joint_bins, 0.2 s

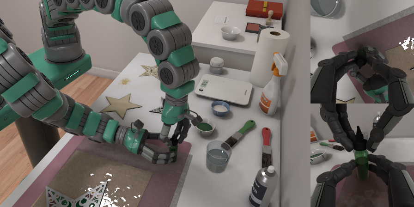R joints -13 18 24 35 -32 -28 55, 726 -51 42, 96 24 -17, 24 -97 0, 20, tips 0 -19 145, 12 18 147, -12 18 146. L joints -39 20 12 8 -10 28 92, 731 -52 89, 0 -2 -100, -27 -96 2, 18, tips 0 17 145, 12 -18 146, -12 -18 146. Camera 965 -598 678, -38 70 -61, 88 48 0

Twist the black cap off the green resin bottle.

128 128 128 128 128 128 128 9 128 127 129 128 128 128 128 129 129 128 128 128 128 128 128 128 42 128 129 129 128 126 128 128 127 128
